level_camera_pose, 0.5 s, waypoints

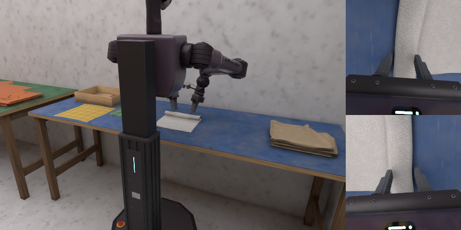R 136 521 1487, -29 95 -8, 40 20 90, 45. L 14 520 1546, 14 95 -27, -39 -20 -90, 45. Base. Camera 576, 0 35 94, 100 0 0
R534630622471595492540520590045 L504630636514595473461480410045 B500500500

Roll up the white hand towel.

R534637623465591480538534586045 L504637637509591460462466414045
